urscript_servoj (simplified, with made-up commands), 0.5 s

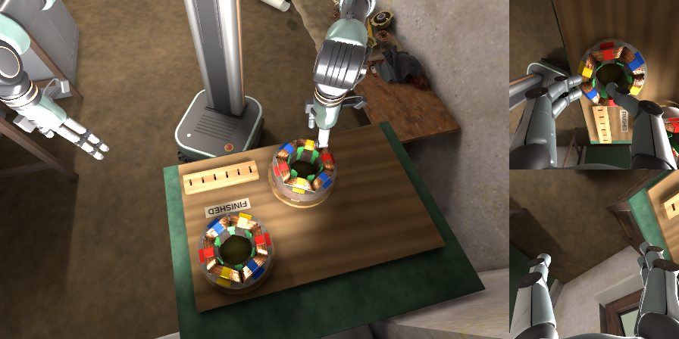R joints 53 -21 34 -13 -89 -72, 626 -19 220, 0 0 -100, 0 100 0, 126, tips 0 -75 146, 12 74 147, -12 74 147. L joints 0 52 90 50 -97 -159, 393 521 202, -12 3 -99, 93 35 -10, 35, tips 0 26 145, 12 -26 147, -12 -26 146. Torso joints 822. Base. Camera 807 503 756, -43 -15 -89, -34 94 0
right: servoj([0.9171, -0.3710, 0.5938, -0.2227, -1.5456, -1.2651])
right: rq_move(0)
right: set_thumb([0.000, -0.075, 0.146])
right: set_index([0.012, 0.074, 0.147])
right: set_middle([-0.012, 0.074, 0.147])
left: servoj([0.0084, 0.8993, 1.5732, 0.8669, -1.6940, -2.7838])
left: rq_move(184)
left: set_thumb([0.000, 0.026, 0.145])
left: set_index([0.012, -0.026, 0.147])
left: set_middle([-0.012, -0.026, 0.146])
set_torso([0.822])
set_base([0.000, 0.000, 0.0000])

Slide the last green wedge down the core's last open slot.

left: servoj([0.0100, 0.9233, 1.7889, 0.9282, -1.8309, -2.6100])
left: rq_move(0)
left: set_thumb([0.000, 0.073, 0.146])
left: set_index([0.012, -0.073, 0.146])
left: set_middle([-0.012, -0.074, 0.146])
set_base([0.000, 0.000, -0.0003])
